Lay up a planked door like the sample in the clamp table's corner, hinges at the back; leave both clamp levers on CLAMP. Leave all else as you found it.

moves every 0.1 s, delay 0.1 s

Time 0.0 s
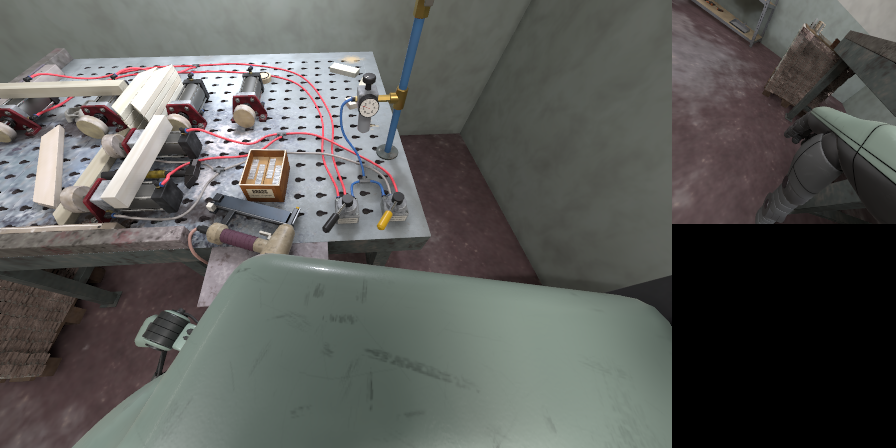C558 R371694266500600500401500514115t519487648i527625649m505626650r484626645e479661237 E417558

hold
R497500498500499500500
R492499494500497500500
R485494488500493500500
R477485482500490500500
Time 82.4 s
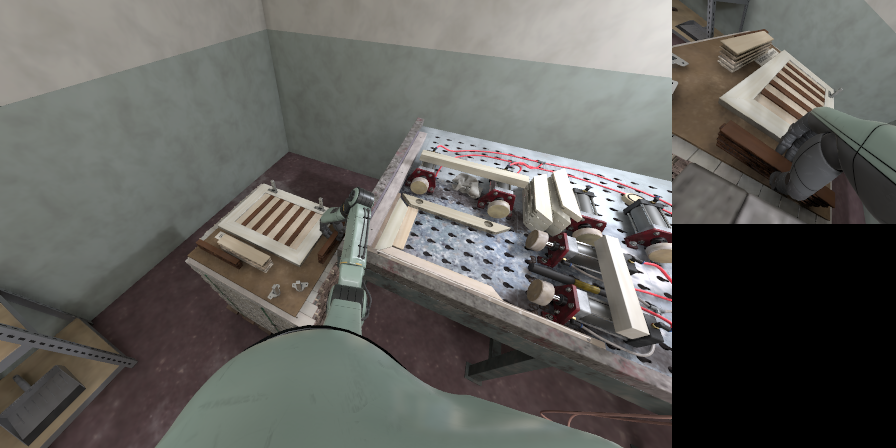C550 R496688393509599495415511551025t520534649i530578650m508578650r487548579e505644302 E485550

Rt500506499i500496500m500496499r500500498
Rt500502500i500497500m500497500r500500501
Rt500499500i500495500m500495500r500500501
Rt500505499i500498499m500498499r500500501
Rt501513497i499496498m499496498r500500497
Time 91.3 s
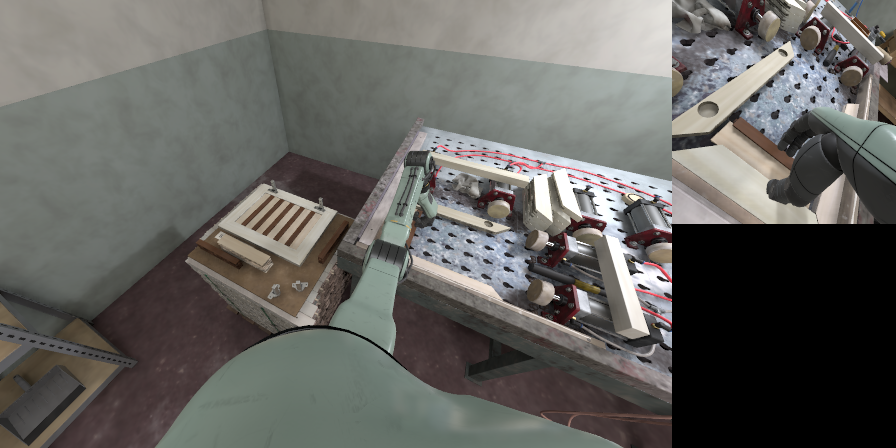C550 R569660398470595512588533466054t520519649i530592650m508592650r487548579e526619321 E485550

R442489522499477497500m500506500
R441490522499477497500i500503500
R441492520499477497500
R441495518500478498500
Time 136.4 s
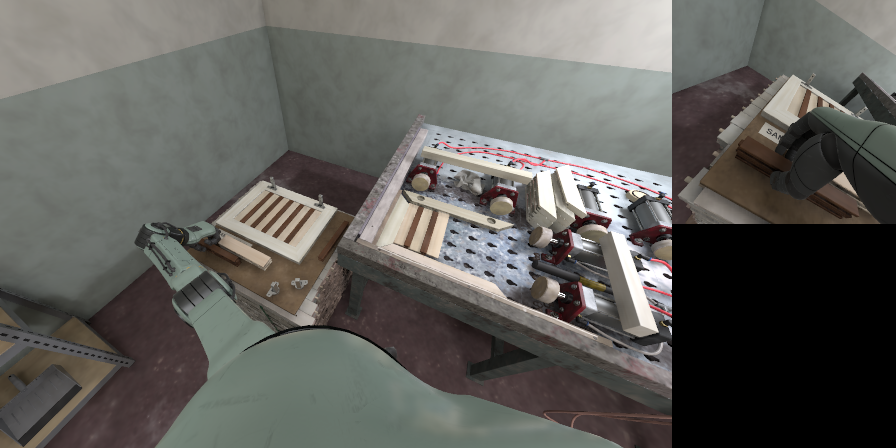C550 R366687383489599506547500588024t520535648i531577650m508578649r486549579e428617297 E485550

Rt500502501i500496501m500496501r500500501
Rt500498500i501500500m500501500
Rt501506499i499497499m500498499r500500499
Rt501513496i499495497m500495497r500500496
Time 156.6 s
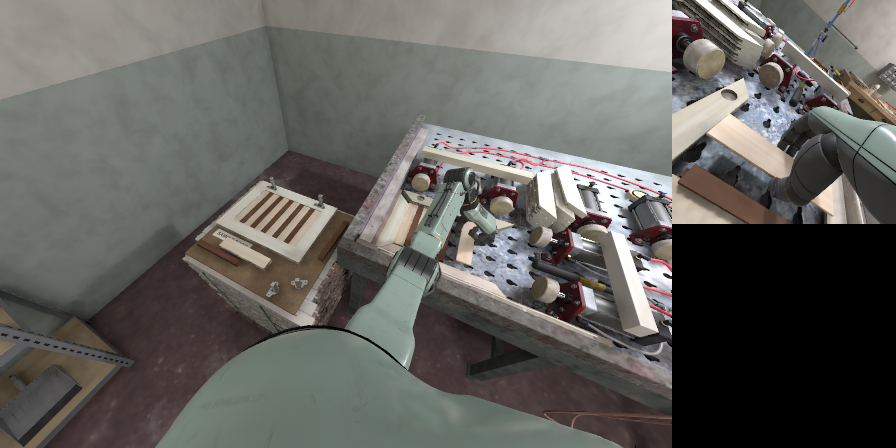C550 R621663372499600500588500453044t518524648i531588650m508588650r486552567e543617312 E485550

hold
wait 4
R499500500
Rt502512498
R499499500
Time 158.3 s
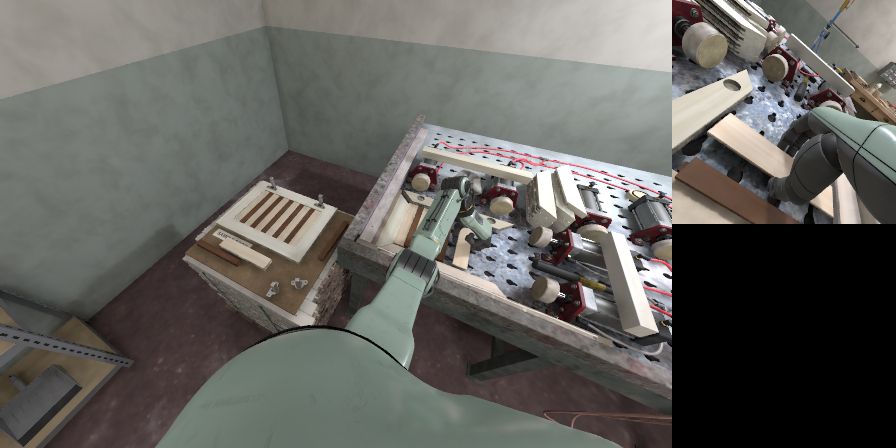C550 R621671372500600500588500453044t520524648i531588650m508588650r486552567e543618312 E485550

R500500499501500502500t500499500i500501500m500501500
R500499499502500502500
R499499500502500504500i500501500m500501500
R499497500504500509500t500499500i500501500m500501500
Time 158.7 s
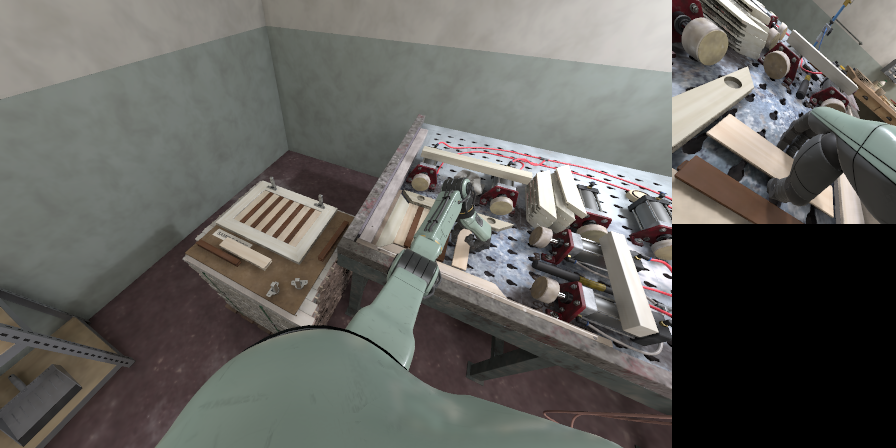C550 R621672372497600502588504453048t520522649i531589650m508589650r486552567e544618311 E485550

R500495500507500514500t500497500i500503500m500503500
R499493501509500517500t500494500i500507500m500507500r500499504
R497493502509500516500t500491500i500510500m500510500r500497507
R491495504506500510500t500492500i500508500r500497508
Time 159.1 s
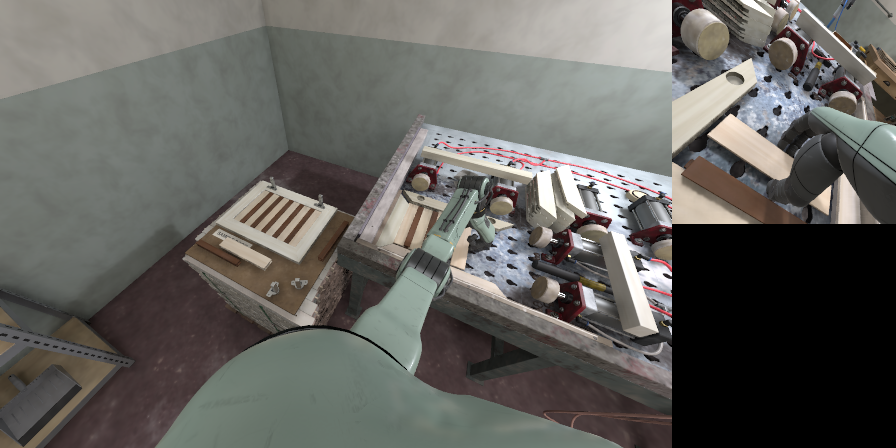C550 R619669373476596513585527455057t520518649i531594650m508595650r486551569e551614309 E485550

R485497507502500504500r500498507
R484499508r500500505
R487499507r500500503
R491499505r500500502
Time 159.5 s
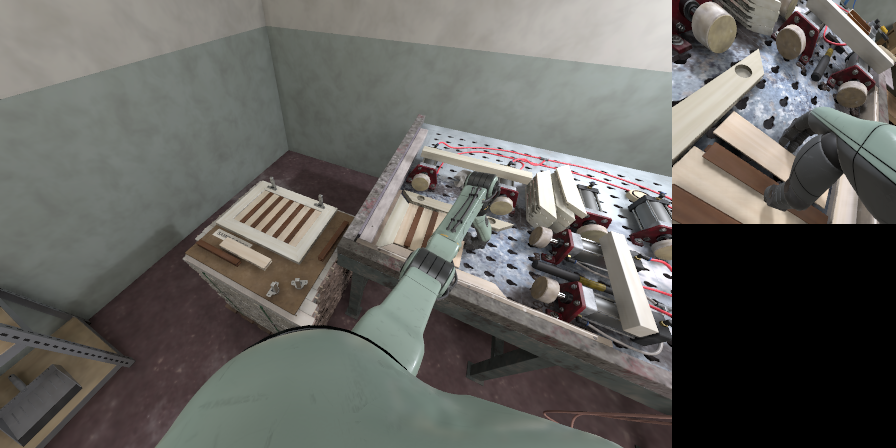C550 R614668375470594516583534456070t519512649i531601650m508600650r486548578e550615310 E485550

R494499503
hold
hold
Rm500499499
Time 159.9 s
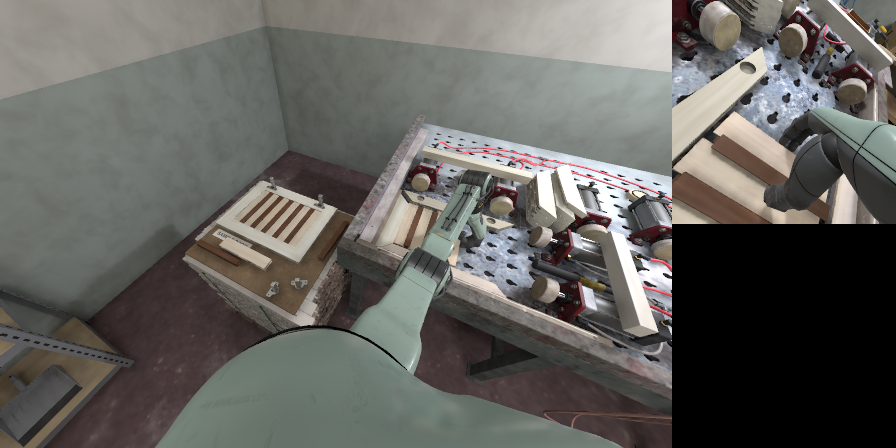C550 R611668377470594516583534456071t519511649i531602650m508602650r486548579e548615310 E485550

hold
Ri499499500
R502494499i499498500
R503486498500499501500
R496476499500494500500i500499500
R486470502500488499500t500502500i500498500m500499500
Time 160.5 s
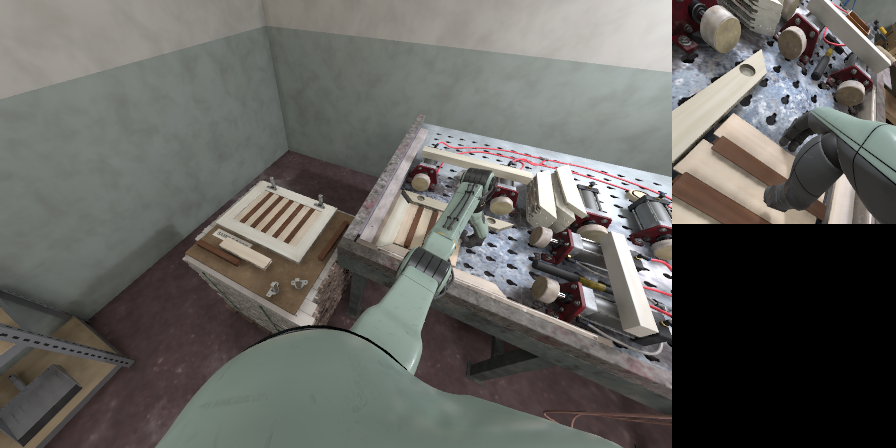C550 R612664376469594515584534458070t519511649i530600650m508601649r486548579e548615310 E485550

R475479506499480499500t500506500i500495500m500495500
R467490508499474499500t500509500i500492500m500492500
R464497508499472498500t500510500i500490500m500490500
R464497508500472498500t500511500i500490500m500489500
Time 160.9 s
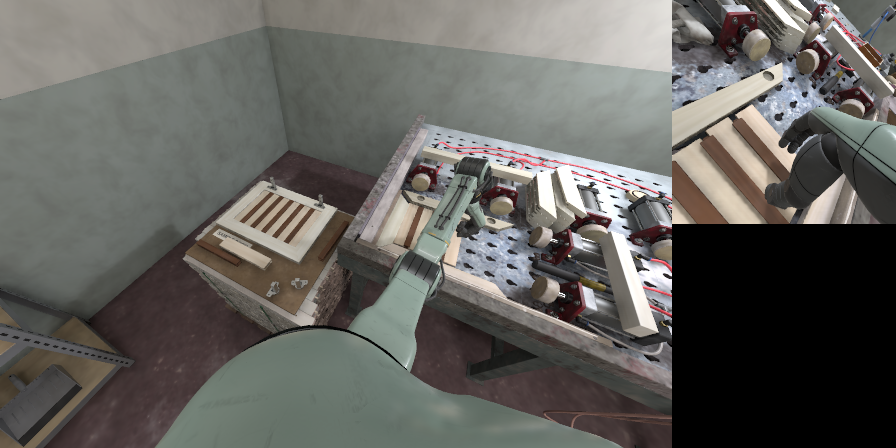C550 R600656379469595505594532487057t520518649i530593650m508594649r486548579e541623310 E485550

R463497507500472499500t500503500i500495500m500496500
R463497507500472499500t500502500i500496500m500496500
R464497508500473499500t500498500i501500500m500500501
R464497508501473499500t500503500i500498500m500498500r500500499
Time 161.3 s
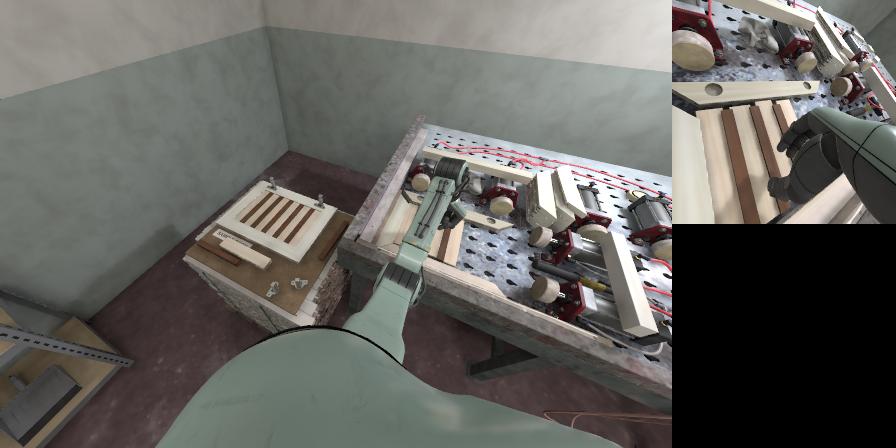C550 R584654382473596491592528528043t520524649i530585650m508587649r486548579e533630308 E485550

R463497507501472499500t500501500i500499500m500499500r500500501
R464496507501472499500
R464496507501473500500t500505499i500497499m500497499r500500499
R464497507501473500500t500501500i501500500m500499500r500500499
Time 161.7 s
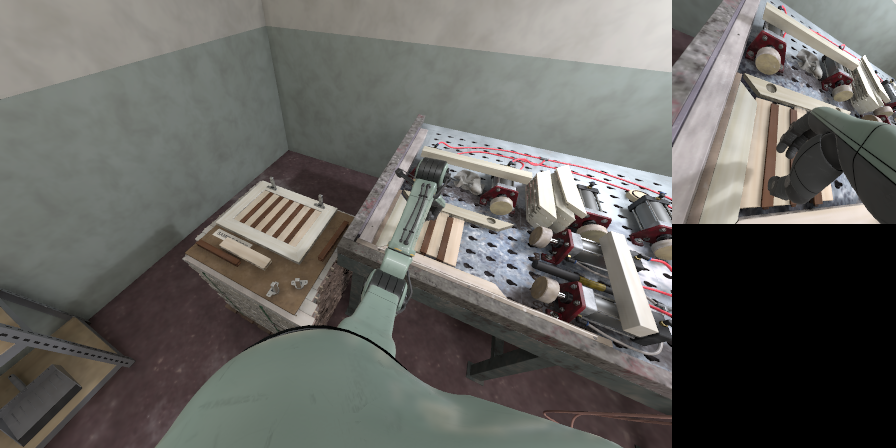C550 R568653385481597483572526564040t520526649i531584650m508586650r486548580e526635306 E485550

R463497507501472500500t500502500i500499500m500499500
R463496506502473500500t500499501i500502501m500501501r500500501
R463497506502473500500i500501500
R464499506502472500500i500501500
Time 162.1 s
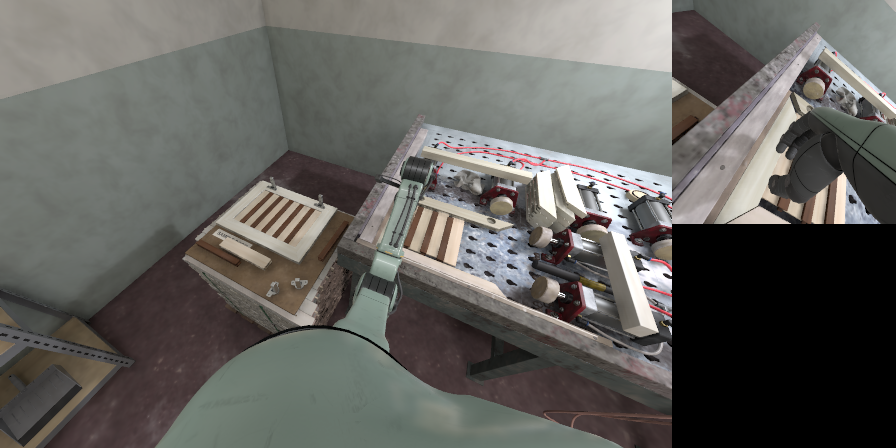C550 R554651387490597479544524587037t520528649i531584650m508584650r486548579e522637306 E485550

R464500506502472500500
R464500506501473500500
R463500506501473501500
R464501506502473501500
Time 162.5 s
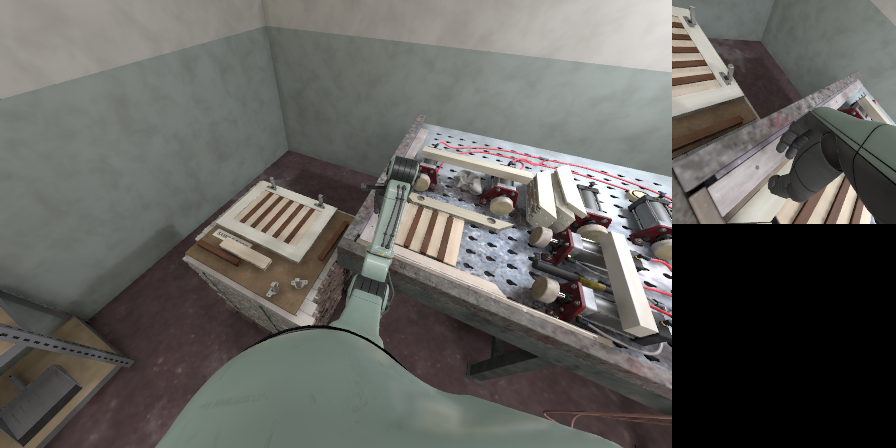C550 R538651390500598479504521598039t520527649i531585650m508585650r486548580e518638306 E485550

R464501506502473501500
R464501506501473502500
R464503506501472502500
R464506506502472502500
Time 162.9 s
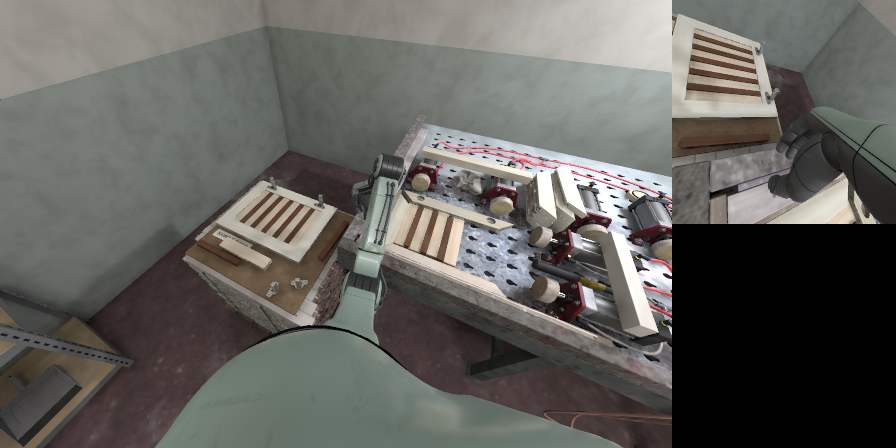C550 R520652394508598484457518589039t520527649i531585650m508585650r486548580e513636310 E485550

R465508505502473502500
R465510505501473502500
R467518505501475502500
R472528505501479502500
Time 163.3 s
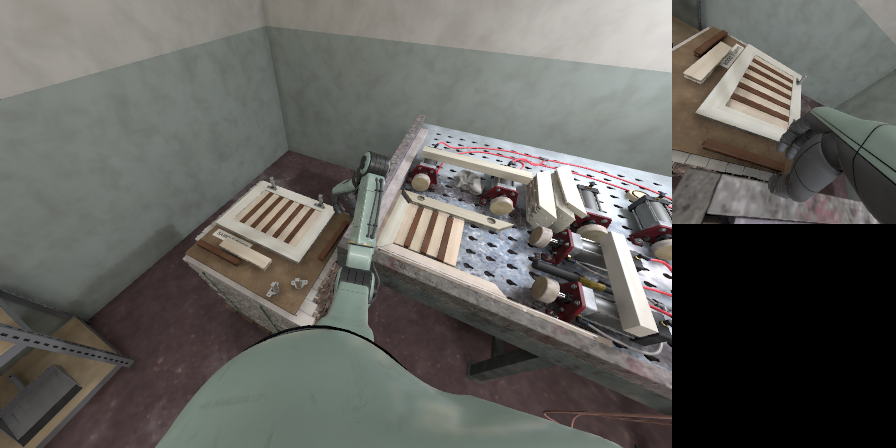C550 R505656396512599490424516563039t520527649i531585650m508585650r486548580e508635313 E485550

R485539502501488501500
R495544500
R501535500
R501523500
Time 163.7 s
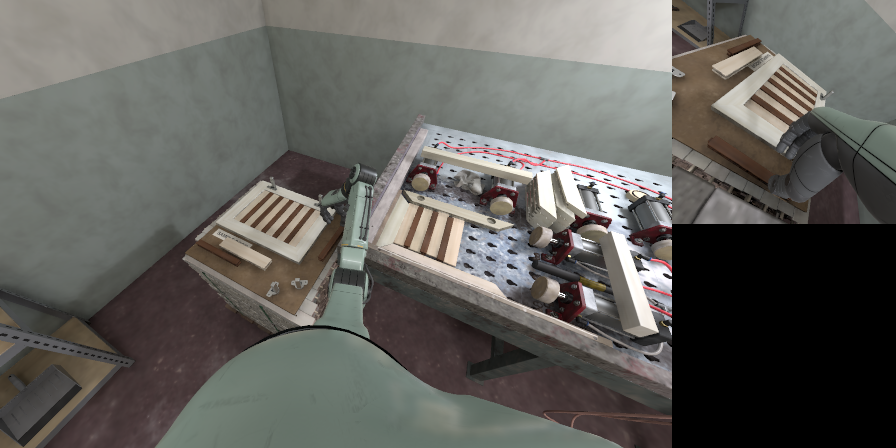C550 R499673397512599493415514550039t520527649i531585650m508585650r486548580e506638310 E485550

R501510500
R500503499500500500500
hold
hold
